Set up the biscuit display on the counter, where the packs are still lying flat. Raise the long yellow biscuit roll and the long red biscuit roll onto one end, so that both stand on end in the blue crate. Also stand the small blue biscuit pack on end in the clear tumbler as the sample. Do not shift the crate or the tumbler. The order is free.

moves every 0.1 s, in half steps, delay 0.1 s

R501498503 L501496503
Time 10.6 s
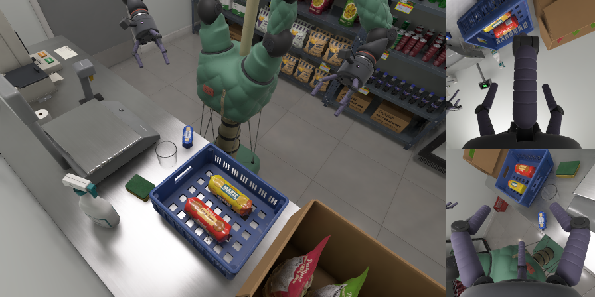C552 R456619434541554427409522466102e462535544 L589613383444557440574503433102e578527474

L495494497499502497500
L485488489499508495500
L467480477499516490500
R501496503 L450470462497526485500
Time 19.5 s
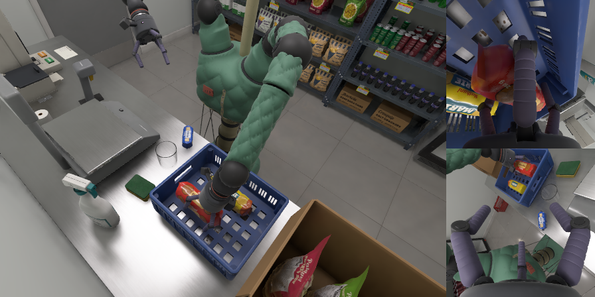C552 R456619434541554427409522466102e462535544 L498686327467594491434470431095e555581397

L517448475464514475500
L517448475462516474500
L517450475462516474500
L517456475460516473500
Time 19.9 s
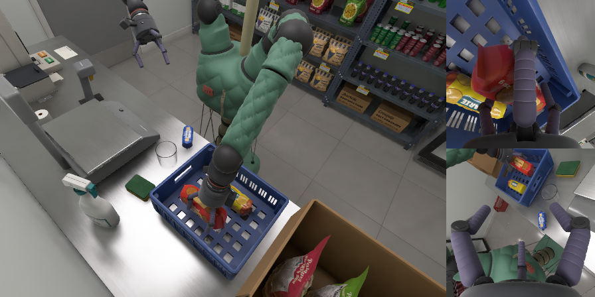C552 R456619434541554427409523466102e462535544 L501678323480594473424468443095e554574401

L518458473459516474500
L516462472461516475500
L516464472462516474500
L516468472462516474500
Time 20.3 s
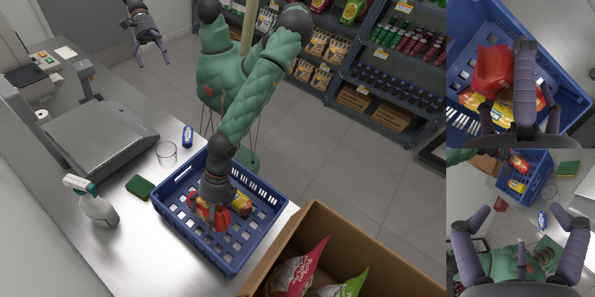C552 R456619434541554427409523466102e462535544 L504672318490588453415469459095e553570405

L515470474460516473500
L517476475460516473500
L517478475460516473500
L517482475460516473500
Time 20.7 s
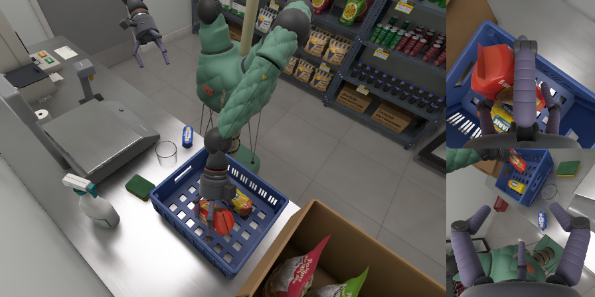C552 R456619434541554427409523466102e462535544 L506669313498576435407475474095e552571409

L517484475461516475500
L517488475461516475500e497536505
L517492475459516474500e495542497
L515496474460516473500e495548497
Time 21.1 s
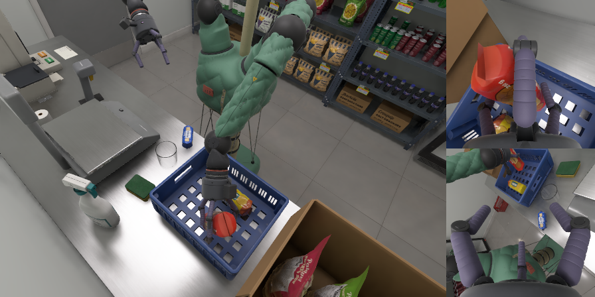C552 R456619434541554427409523466102e462535544 L509667308501560420402485487095e552576411

L514500476460516473500e497554498
L514500476462516474500e499554495
L515502478465514477500
L512502484471512481500
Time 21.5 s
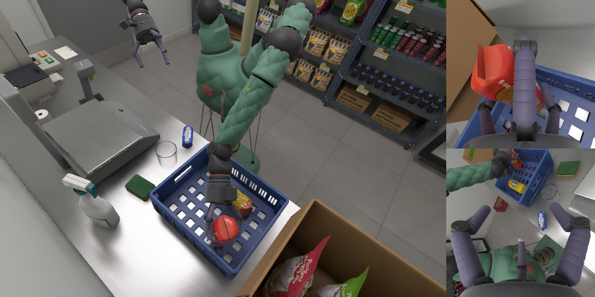C552 R456619434541554427409523466102e462535544 L512667303501540408400499498095e552584411

L508502491478508485500
hold
hold
L501494503498502499500
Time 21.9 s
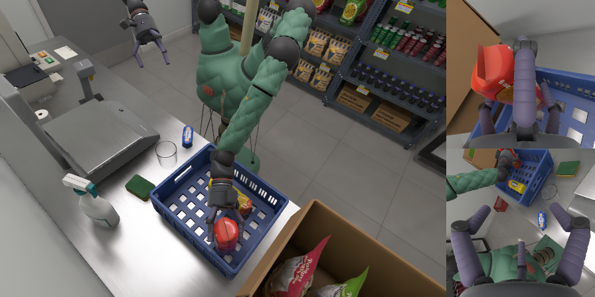C552 R456619434541554427409523466102e462535544 L513668301500529404400507502095e552590410

hold
L501494503
hold
L497496501
L493502500498500499500
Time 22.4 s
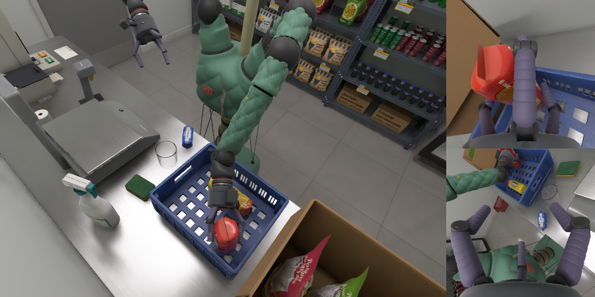C552 R456619434541554427409522466102e462535544 L513668301499528404400507503095e552590410

L487508499
L480516498
L483518497
L488516500
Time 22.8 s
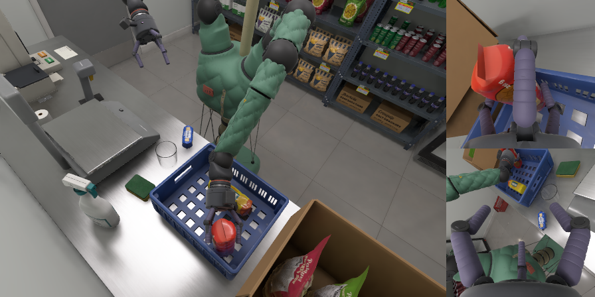C552 R456619434541554427409522466102e462535544 L511670300499528404400508503095e551592409

L495510501500500500510
hold
hold
hold
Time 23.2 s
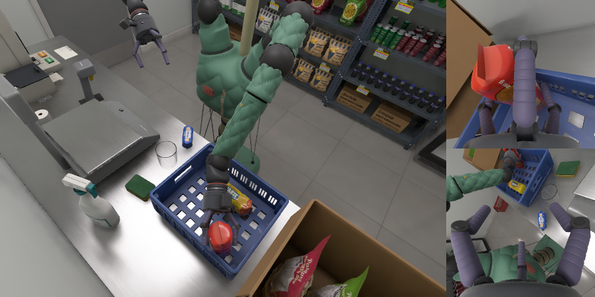C552 R456619434541554427409522466102e462535544 L509673300499528404400508503095e549595408

hold
hold
hold
hold
hold
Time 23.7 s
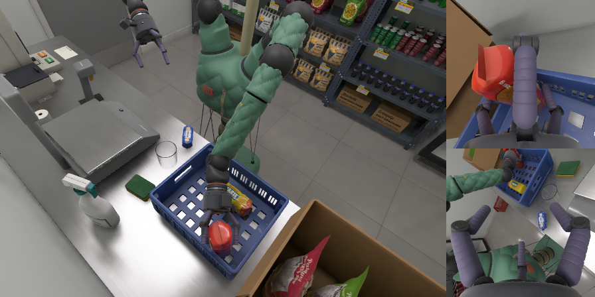C552 R456619434541554427409523466102e462535544 L509673300499528404400508503102e549595408

L500494512
L501490522
L501480542
L502472561
L500466576500496496500
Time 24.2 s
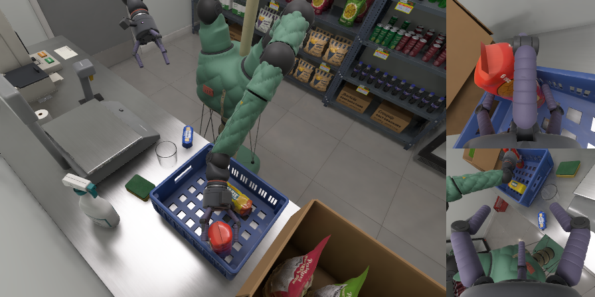C552 R456619434541554427409523466102e462535544 L509672303499528404400508503102e550593409

L499466587504494489500
L496472588509490480500
L496482583512488470500
L495492578518486464500
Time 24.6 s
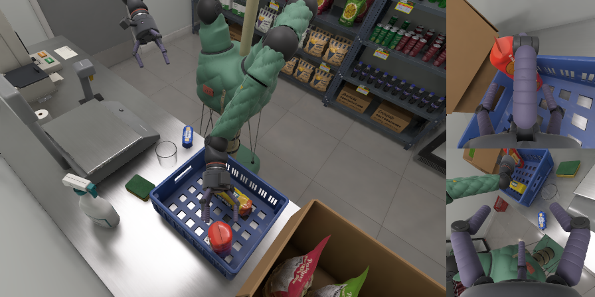C552 R456619435541554427409523466102e462535544 L509667316503530405401513501102e550584416

L492498574520486461500
L492498571525486461500
L493500572527488460500
L494500568529490461500
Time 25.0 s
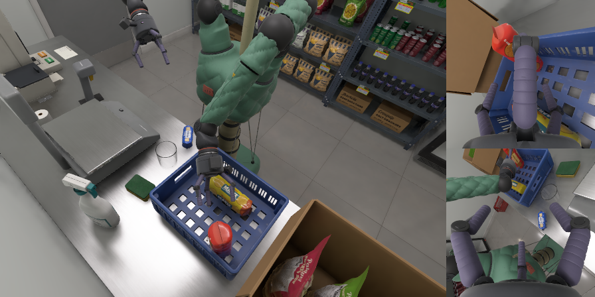C552 R456619434541554427409523466102e462535544 L508667328517538409406534496102e546579419

L494500566531492462500
L494502566534494464500
L494502563535496467500
L494500563537498468500
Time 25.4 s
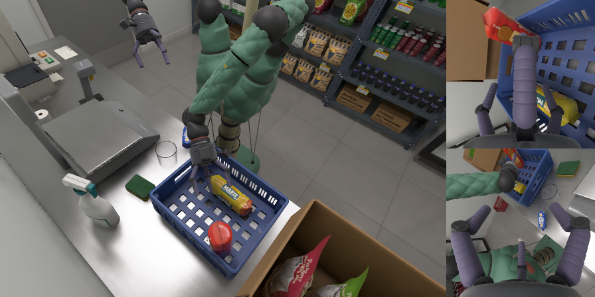C552 R456619435541554427409523466102e462535544 L507667339531548418416554500102e541575421

L493500561538500469500
L494500559538500469500
L494500559539502472500
L494502559541502473500
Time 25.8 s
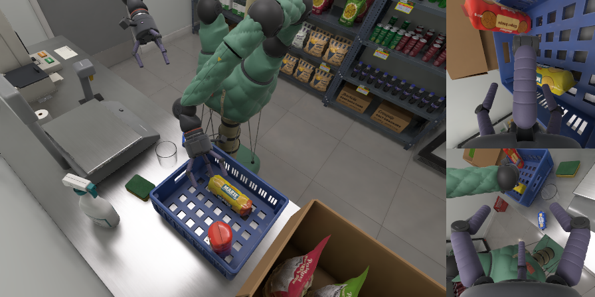C552 R456619435541554427409523466102e462535544 L505667350541558429427567513102e537572422

L495500557542504475500
L497502554541504477500
L497504549540506479500
L505514535533506482500
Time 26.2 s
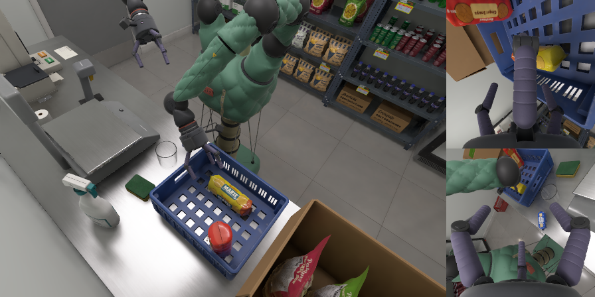C552 R456619435541554427409523466102e462535544 L504668359549566443438572531102e534570423

L511526520526504487500
L518532505516502493500
L518530497
L514518496503500499500
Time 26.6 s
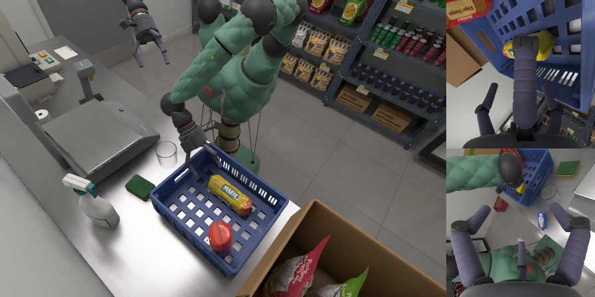C552 R456619435541554427409523466102e462535544 L505672363553570453446571545102e532571421

hold
hold
hold
hold
L502498501
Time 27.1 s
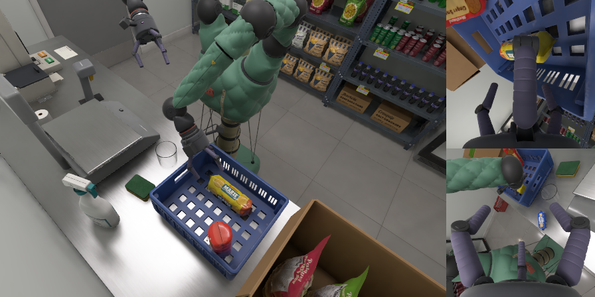C552 R456619435541554427409523466102e462535544 L507675363554571454446571546102e532572420

L503498499
hold
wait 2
L509506496
L518516492
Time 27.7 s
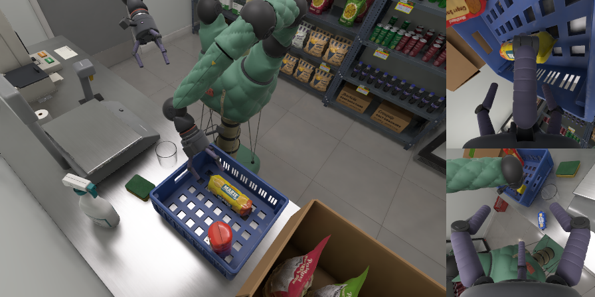C552 R456619435541554427409523466102e462535544 L507675363554571454446571546102e532572420

L532534481
L544548472
L548558465
L549558463
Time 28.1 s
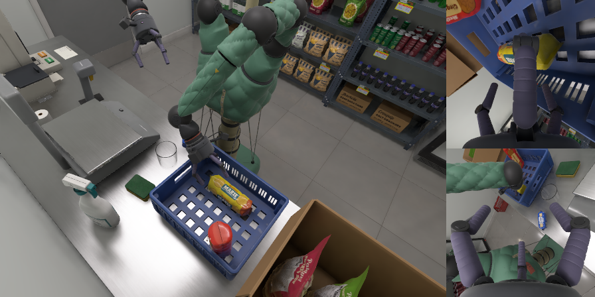C552 R456619435541554427409523466102e462535544 L512681359554571454446571546102e533575418

L541550468500500500500
L535538474
L524526482
L518516489
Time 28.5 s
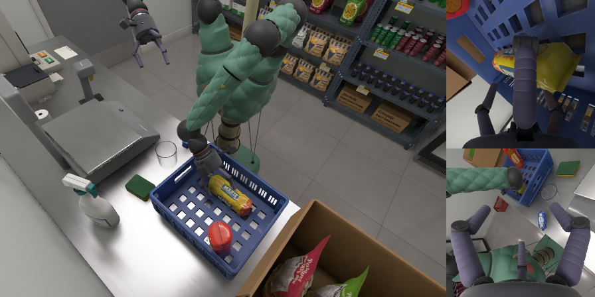C552 R456619434541554427409523466102e462535544 L519690353554571454446571546102e536581413

L510508494
hold
hold
L501496503500500500460
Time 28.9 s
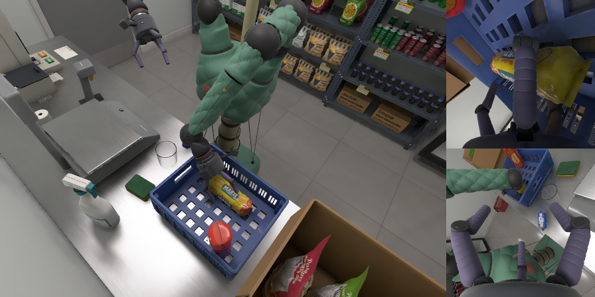C552 R456619435541554427409523466102e462535544 L520692352554571454446571546102e537583412

L501496503500500500460
L501496503500500500460
hold
L502496501500500500464
hold
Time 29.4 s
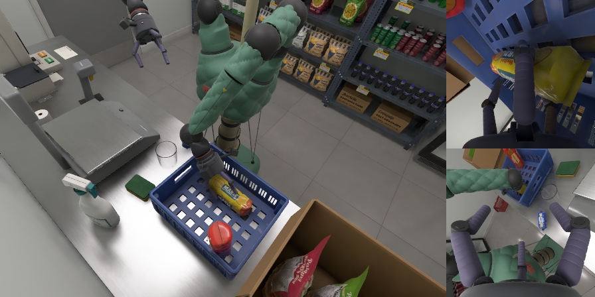C552 R456619435541554427409523466102e462535544 L520692352554571454446571546075e537583412

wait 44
L501496503
L497488505
L493478508
L490462510
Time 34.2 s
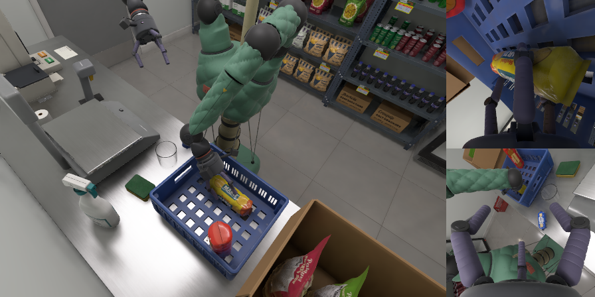C552 R456619434541554427409523466102e462535544 L520692352554571454446571546075e537583412

L488450514
L488452514
L490460513
L495476509
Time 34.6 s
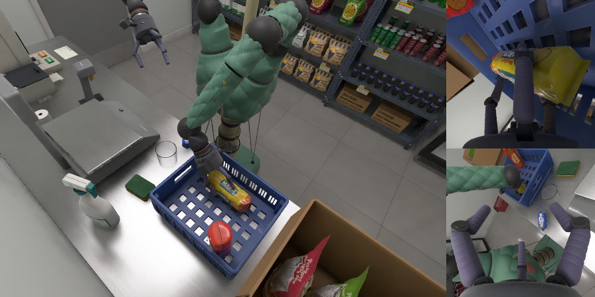C552 R456619435541554427409523466102e462535544 L518685354554571454446571546075e537579414

L498486503
hold
hold
hold
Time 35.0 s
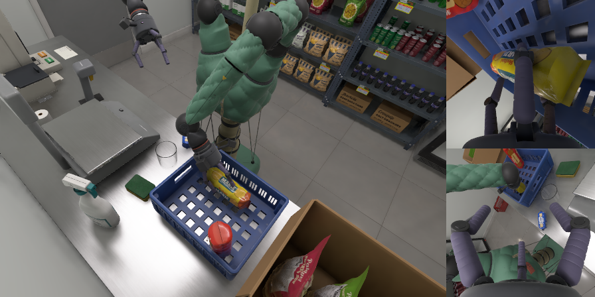C552 R456619434541554427409523466102e462535544 L517683355554571454446571546075e537577415

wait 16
L499492502500498504500
L495486501501496510500
L489476503504490521500
L484470504505486531500
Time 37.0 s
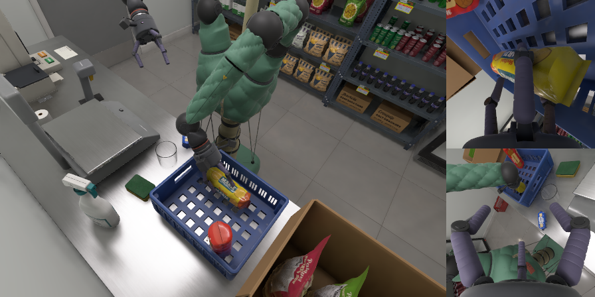C552 R456619434541554427409523466102e462535544 L517682354553572455444569546075e537576415

L481464505506484538500
L479460504507482541500
L478460506508482542500
L476462505508482542500
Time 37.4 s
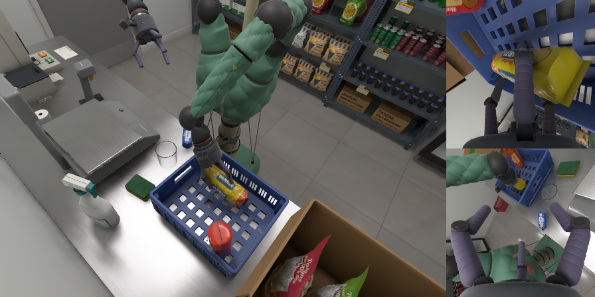C552 R456619435541554427409523466102e462535544 L514678355541583462428555542075e543569417

L476466505507482543500
L476468502507482543500
L476472505507482543500
L475474504507482543500
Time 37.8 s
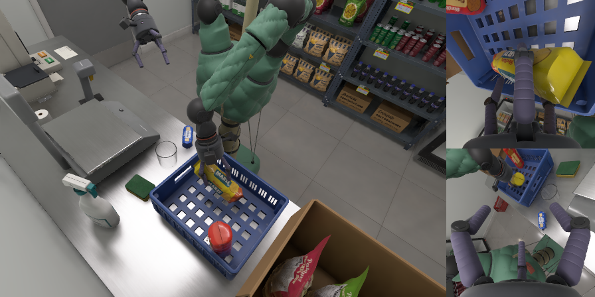C552 R456619434541554427409523466102e462535544 L510672355523593469413533536075e550563419

L476476502507482543500
L476478502509482544500
L477482503509482544500
L476486505507482543500
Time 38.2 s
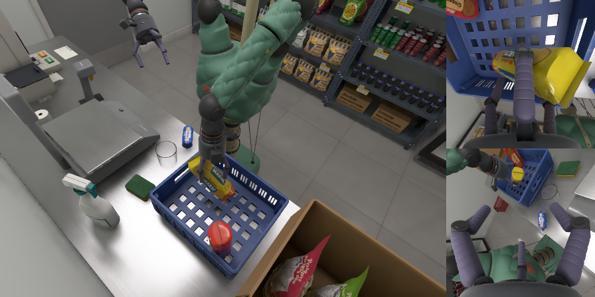C552 R456619434541554427409523466102e462535544 L505669356501597475404508527075e556559421

L476488505507482543500
L475490504507482543500
L475492504509482544500
L476494502507482543500
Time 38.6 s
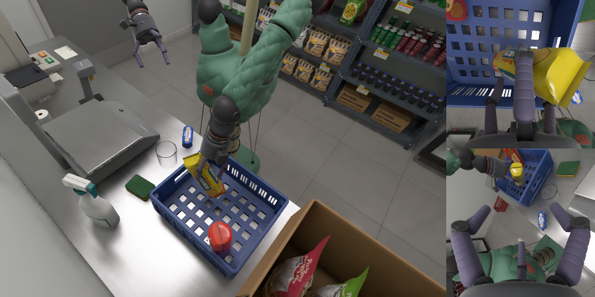C552 R456619434541554427409523466102e462535544 L501668356479595479403482516075e561557421

L477498503507482543500
L477502503507482543500
L478506501508482542500e516532504
L478508501508482542500e514544512
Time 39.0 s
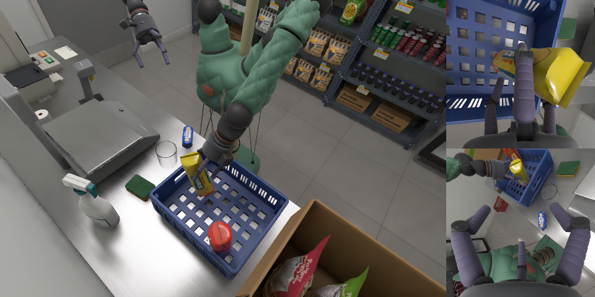C552 R456619434541554427409523466102e462535544 L496668356457588480410457504075e565557420

L478508501507482541500e511552518
L479508504505484540500
L484506504504486533500
L488504505504490525500
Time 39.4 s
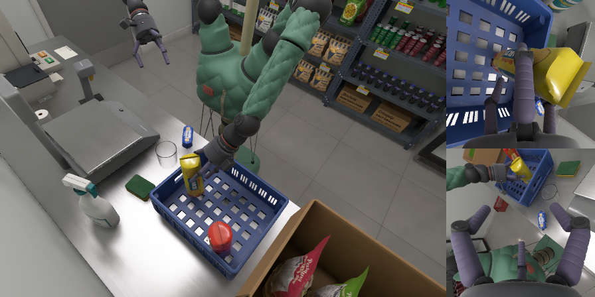C552 R456619434541554427409523466102e462535544 L493670356440577478422438493075e567564423

L494500503
L496498502
hold
hold
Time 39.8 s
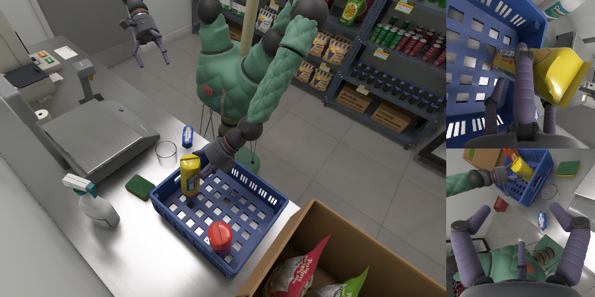C552 R456619434541554427409523466102e462535544 L491671356433571477430430488075e568569425

hold
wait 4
L499500509
L498504515501498498500
L497512521
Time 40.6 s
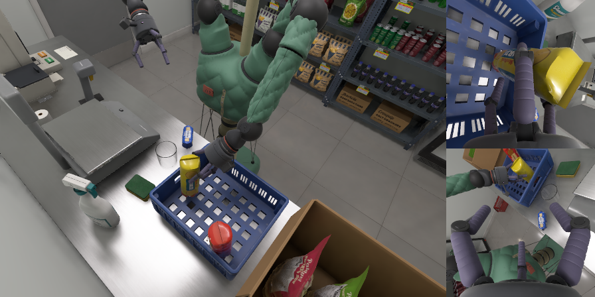C552 R456619434541554427409523466102e462535544 L491671357433571477430430488075e568569425

L498516524502498497500
L499516518
L500512512501498498527
hold
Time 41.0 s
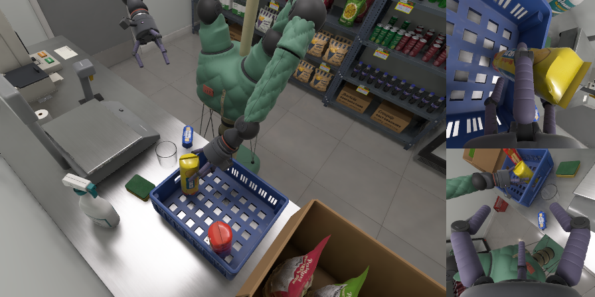C552 R456619435541554427409523466102e462535544 L490674360435572477429431487075e567569425

hold
hold
L501498503
hold
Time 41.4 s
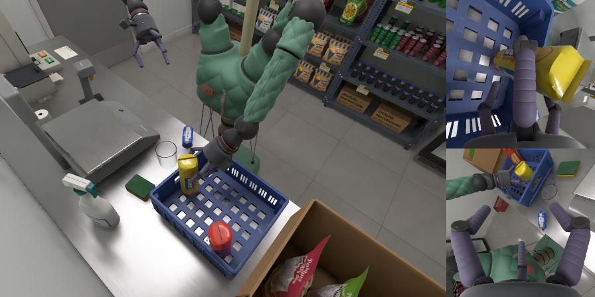C552 R456619435541554427409522466102e462535544 L490675360435572477429431486101e567570425

hold
hold
R503504502501504498495 L507490504
R505510503503510495489 L514482508
R511524501504520489500 L528464511
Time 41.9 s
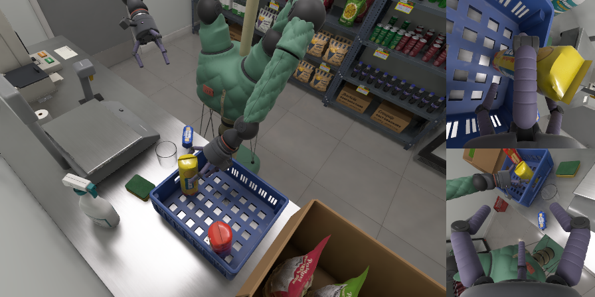C552 R456619434541554427409523466102e462535544 L490675360435572477429431486102e567570425

R515534502506530485483 L541446517
R520544502508536482500 L554422519
R520546502509540480492 L562404524
R521550503512542479500 L568392525
